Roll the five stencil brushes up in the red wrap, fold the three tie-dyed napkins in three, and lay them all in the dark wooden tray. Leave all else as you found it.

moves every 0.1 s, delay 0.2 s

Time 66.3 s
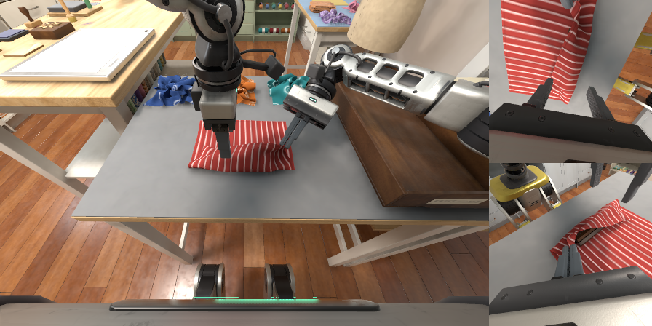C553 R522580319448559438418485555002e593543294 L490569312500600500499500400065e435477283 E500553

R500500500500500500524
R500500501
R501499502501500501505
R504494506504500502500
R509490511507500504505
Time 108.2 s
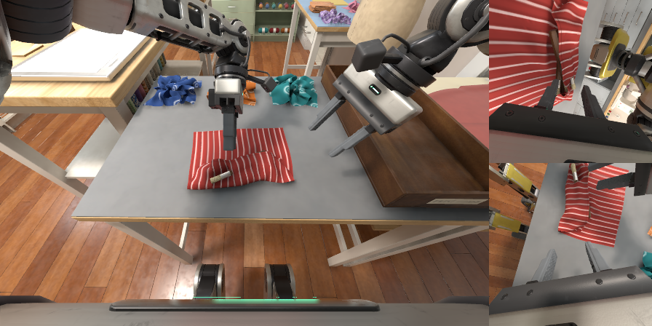C553 R537564308457590500454479586055e619528269 L491574312498575434496434425044e444502300 E500553

L492492495515499500500e474480488
L491492494515499500500e474482487
L491492492515499500500e474483486
L490493492516499500500
L489494492516499500500
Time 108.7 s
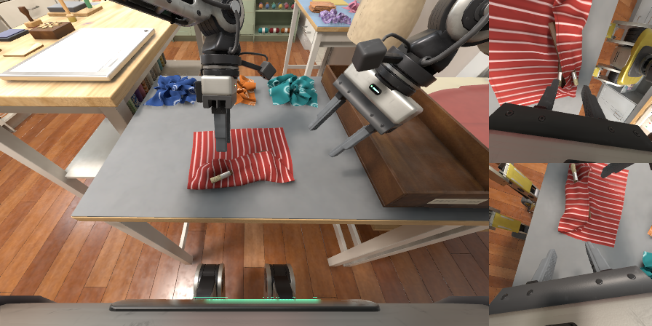C553 R537564308457590500454479586055e619528269 L487569309498591459497459409044e430491294 E500553

L490494492515499500500
L491494493515499499500
L492496495515498499500
L494497496514498500500
L498498498509499500500
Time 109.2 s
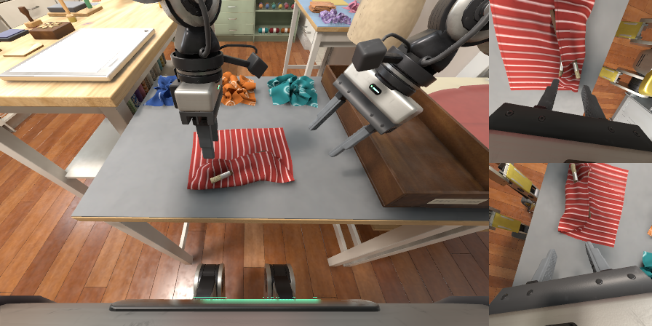C553 R537564308457590500454479586055e619528269 L481566305500599489499489401044e422480282 E500553

hold
hold
hold
hold
L501504498500494500496
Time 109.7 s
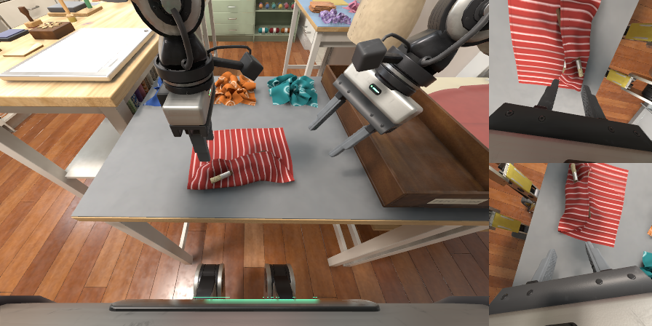C553 R537564308457591500454479586055e619528269 L480565304500600500501500400044e422477279 E500553

L502509495500488500500
L504512493500486500496
L505513492500485500500e515494499
L505514492500485500496
L505514493500486500500
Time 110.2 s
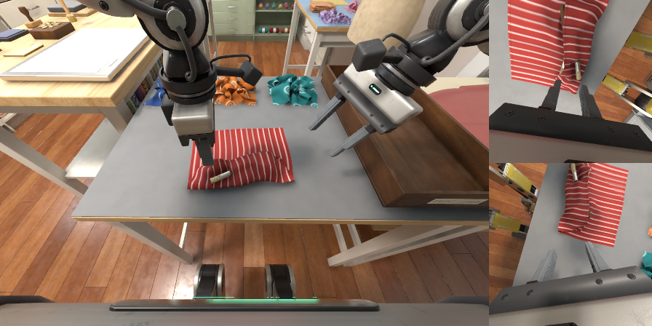C553 R537564308458591500454479586055e619528269 L482570302500600500518500402036e426475279 E500553

L503514494500486500496
L502514496500487500500
L501513498500492500495
L500513499
L500513500
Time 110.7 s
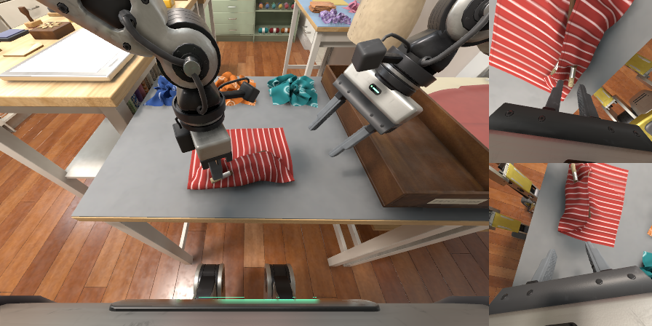C553 R537564308458591500454479586055e619528269 L484577299500600500543500410023e434475280 E500553

L500512500
L500509500
L500507500
L500508499499500500496
hold
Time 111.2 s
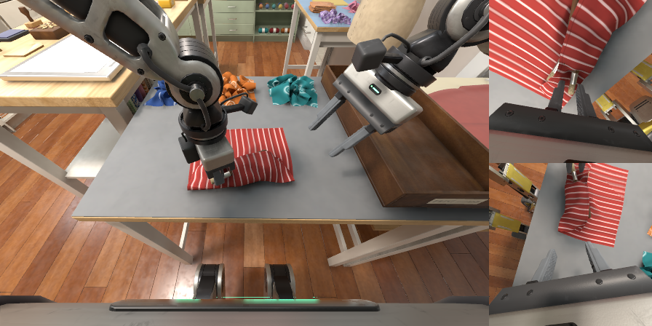C553 R537564308457591500454478586055e619528269 L484582299500600501544501410023e436476282 E500553

L499507498498501500496
L499507499498501500496
L498507500498500501496
L499507500498500501496
L499507499498500500497
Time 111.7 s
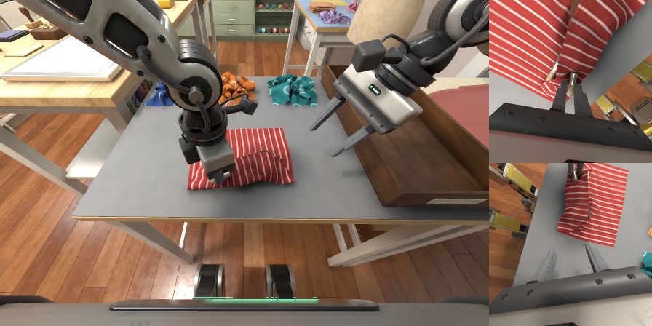C553 R537564308457591500454478586055e619528269 L484582299500600501544501410013e436476282 E500553

L499507500499500500497
hold
L499505499
hold
hold
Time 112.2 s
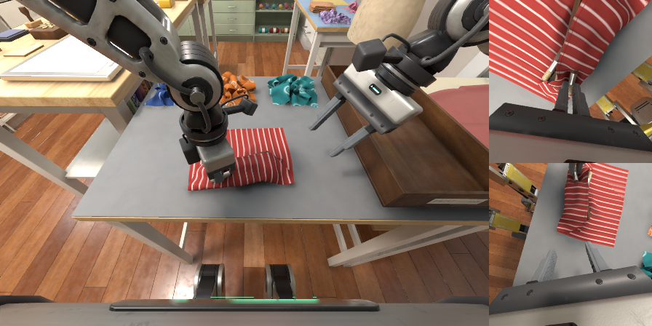C553 R537564308457591500454478586055e619528269 L484583299500600501544501410009e437476282 E500553

L499505499
hold
L499506499499500500497
hold
L498508498
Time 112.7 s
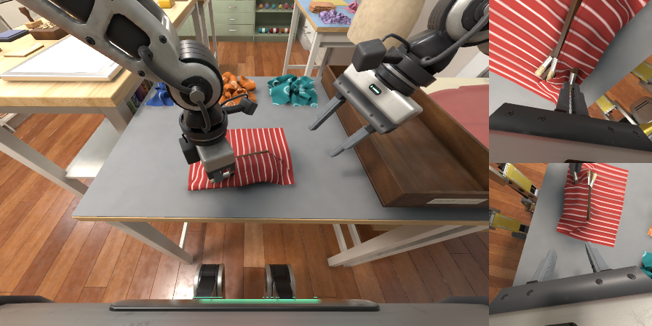C553 R537564308457591500454478586055e619528269 L484583299500600501544500410006e436476282 E500553

L498507499
hold
L500500501500500500500
hold
L500501500
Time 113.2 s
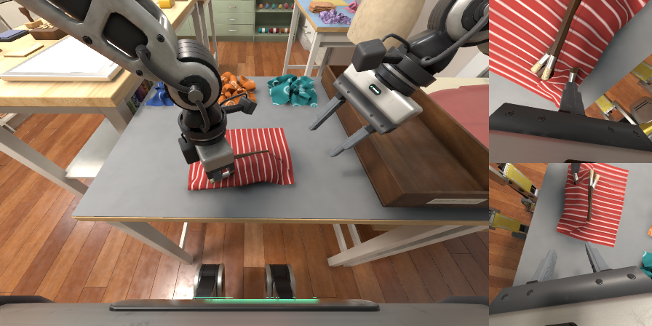C553 R537564308457591500454478586055e619528269 L484582299501600501544500410000e436476282 E500553

hold
hold
hold
hold
hold
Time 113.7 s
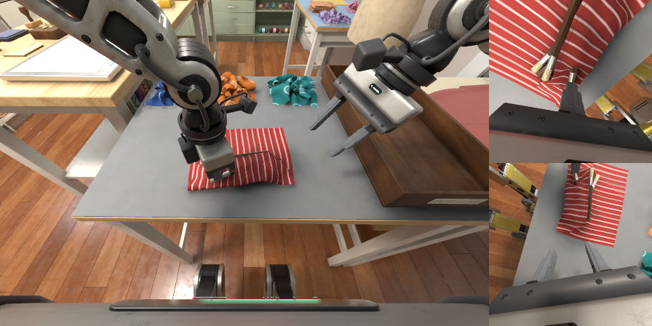C553 R537564308457591500454479586055e619528269 L484582299501600501544500410000e436476282 E500553

hold
hold
hold
hold
hold
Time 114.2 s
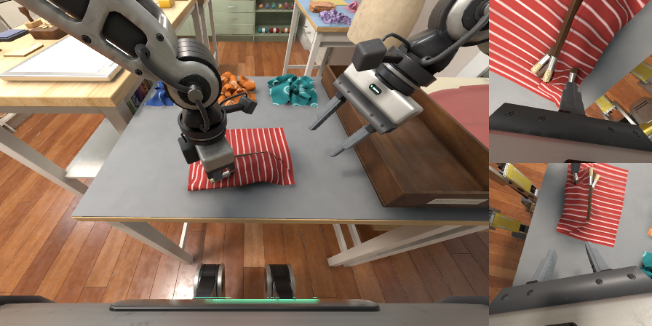C553 R537564308457591500454479586055e619528269 L484582299501600501544500410000e436476282 E500553

hold
hold
hold
hold
hold
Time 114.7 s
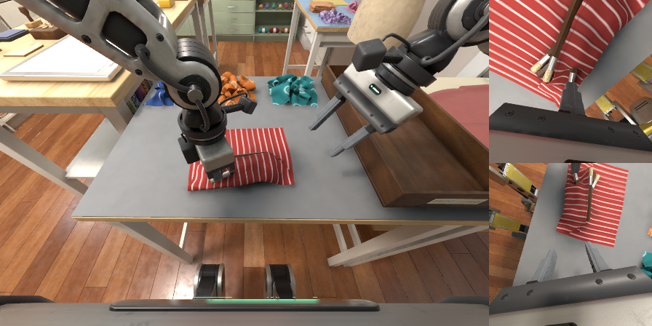C553 R537564308457591500454479586055e619528269 L484582299501600501544500410000e436476282 E500553

hold
hold
hold
hold
L499495500499502500507
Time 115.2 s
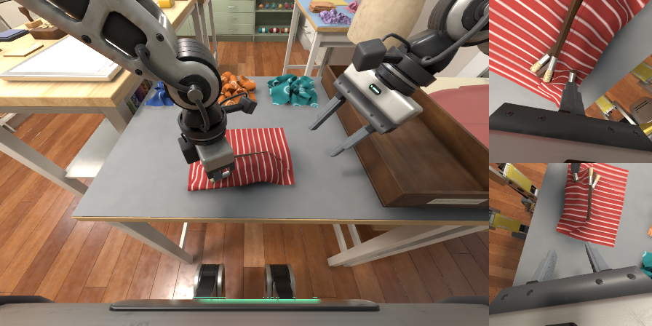C553 R537564308457591500454479586055e619528269 L484582299501600501544500410000e436476282 E500553

L499489499499504501510
L499485500500504501500
L499483500500505501507
L497484501499508500500
L495485502500511500508
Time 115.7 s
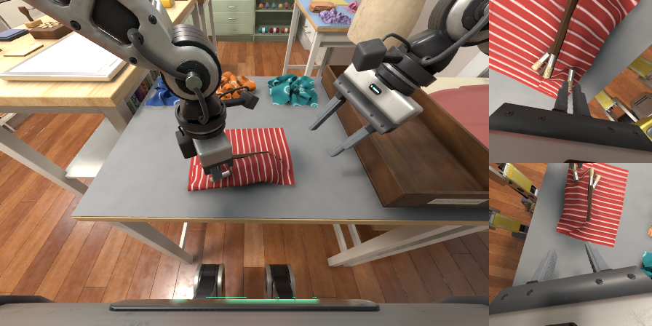C553 R537564308457590500454479586055e619528269 L483577299500600500539500408017e432475280 E500553

L494485503500512500500
L493485504500512500507
L492486505500512500500
L492487504500513500508
L494490503500513500500
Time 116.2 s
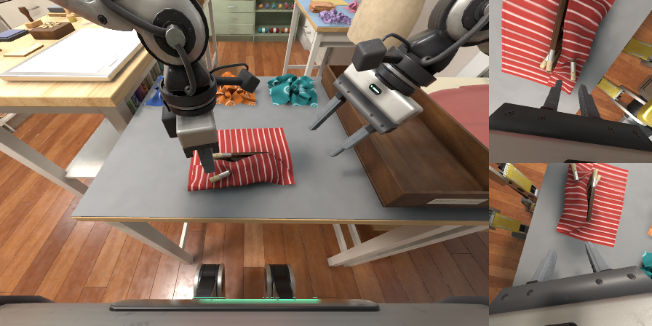C553 R537564308457590500454479586055e619528269 L480569300500600500519500402032e423476278 E500553

L495493503500511500500
L497496502500507501500
hold
L501500500500500500500
hold
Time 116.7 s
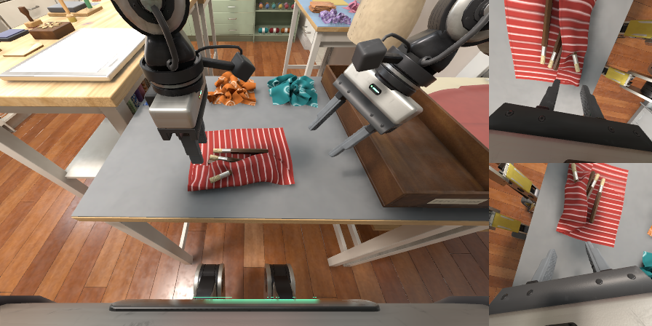C553 R537564308457591500454479586055e619528269 L478564302500600500500500400040e419477277 E500553

L500501500500499500497
L501504499500495500500
L503508498500490500500e509496500
L505511497500488500500e512496501
L505513496500488500500e512497502
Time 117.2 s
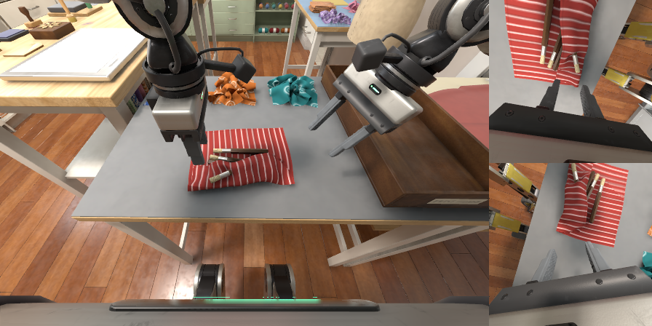C553 R537564308458591500454479586055e619528269 L478566301500600500508500400040e420476277 E500553

L505514495500489500500
L506514496500489499492
L505515496500488499500
L504515497500488500497
L504513498500489500500
